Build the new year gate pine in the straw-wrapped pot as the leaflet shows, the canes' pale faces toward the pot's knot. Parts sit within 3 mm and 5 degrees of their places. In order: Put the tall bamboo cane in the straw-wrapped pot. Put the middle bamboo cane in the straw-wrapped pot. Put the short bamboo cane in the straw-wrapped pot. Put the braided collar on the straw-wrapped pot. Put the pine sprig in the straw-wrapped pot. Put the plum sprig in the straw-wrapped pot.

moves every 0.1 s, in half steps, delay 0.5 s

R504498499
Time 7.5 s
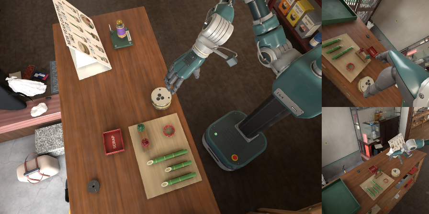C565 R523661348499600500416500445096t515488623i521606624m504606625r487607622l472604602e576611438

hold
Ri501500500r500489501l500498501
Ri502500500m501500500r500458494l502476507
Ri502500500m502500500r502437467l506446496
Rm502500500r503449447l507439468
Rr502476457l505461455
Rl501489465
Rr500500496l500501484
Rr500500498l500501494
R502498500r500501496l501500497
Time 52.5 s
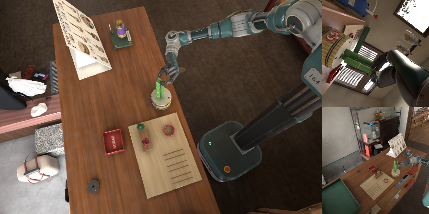C565 R501700375429513431569495428013t515534623i524561625m506562625r490543556l478542550e593661422

R501510496
R502504500
R504504499
R502506498
R502506498
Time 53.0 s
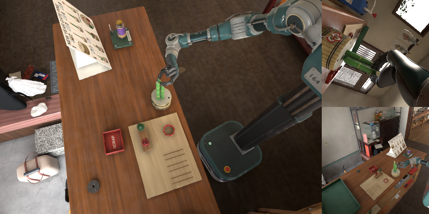C565 R500702374428509431569491428013t515534623i524561625m506562625r490543556l478542550e591663419

R502506498
R502506500
R502504500
hold
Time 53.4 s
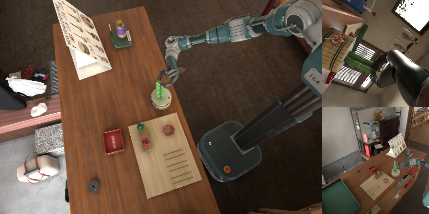C565 R500703373428509431568490428013t515534623i524561625m506562625r490543556l478542550e591664418

hold
R502506498500494500500t502512497i499492498
R502514498500488502500
R500518498502490502500
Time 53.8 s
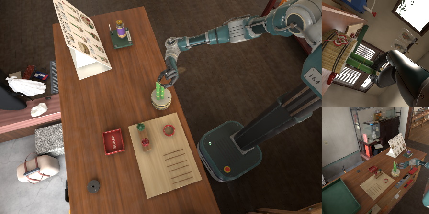C565 R500705373428509431568490428013t515534623i524561625m506562625r490543556l478542550e590665417

R499516496
R503512495504500499500
R503508495t501509497i499494498m500496498
R504504499t500503499i500498499m500498499
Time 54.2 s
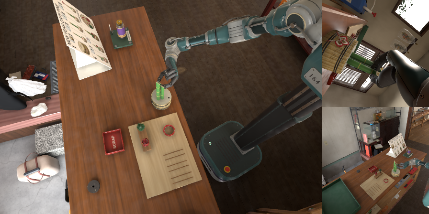C565 R500707373430508429570490430013t516534623i524561625m506562625r490543556l478542550e586665416

R503500504502500500500t500499500i500501500m500501500
R503500504t500499500i500501500m500501500
Rt500498500i500502500m500502500
hold
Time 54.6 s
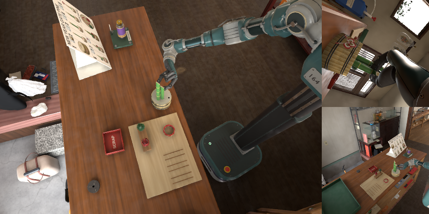C565 R500710373432509427573491432013t516534624i524561625m506562625r490543556l478542550e584665415

hold
Ri500501500r500499501l500499501
Rt500499500r500499502l501497503
R504498499t500498500r500498506l500499504
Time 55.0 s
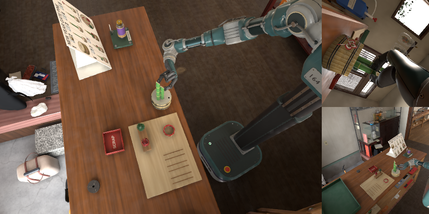C565 R500711373432511427573492432015t515532624i524562625m506563625r490543556l478542550e584665415

R509496505r500499504l501498504
R514496512r500497504l501499505
R524496520r500498503
R530494525498502498500t500496500i500504500m500504500r500499503l500500503
